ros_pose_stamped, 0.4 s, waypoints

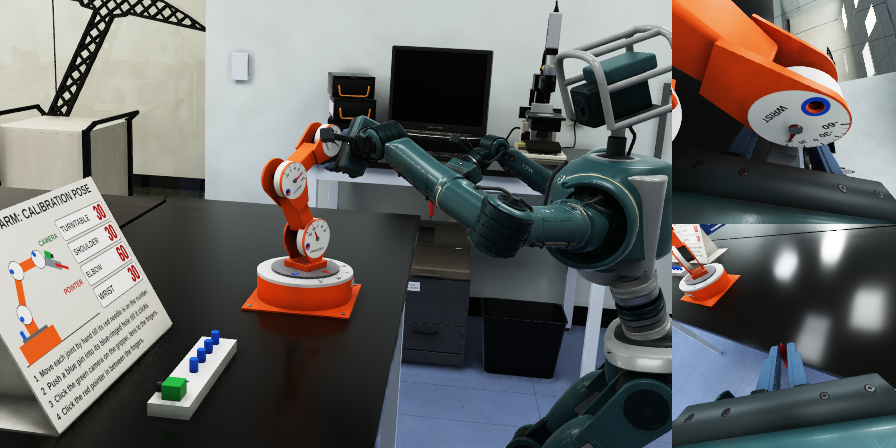R 469 -206 129, 57 58 -58, 71 -70 0, 11. L 553 247 290, 73 -64 -26, -13 -49 86, 58. Base. Camera -90 1782 546, 37 -90 -24, -92 -39 4
right_pose: {position: {x: 0.4693, y: -0.2064, z: 0.1290}, orientation: {x: -0.819, y: -0.345, z: -0.423, w: 0.176}}
right_gripper: {position: 0.0105}
left_pose: {position: {x: 0.5527, y: 0.2467, z: 0.2897}, orientation: {x: 0.778, y: 0.148, z: 0.376, w: 0.480}}
left_gripper: {position: 0.0584}
base: {forward: 0.0000, left: 0.0000, turn_left: 0.000}

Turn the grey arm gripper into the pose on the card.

right_pose: {position: {x: 0.4691, y: -0.2061, z: 0.1293}, orientation: {x: -0.819, y: -0.346, z: -0.424, w: 0.176}}
right_gripper: {position: 0.0004}
left_pose: {position: {x: 0.5524, y: 0.2471, z: 0.2898}, orientation: {x: 0.778, y: 0.149, z: 0.377, w: 0.480}}
left_gripper: {position: 0.0184}
base: {forward: 0.0000, left: 0.0002, turn_left: 0.000}
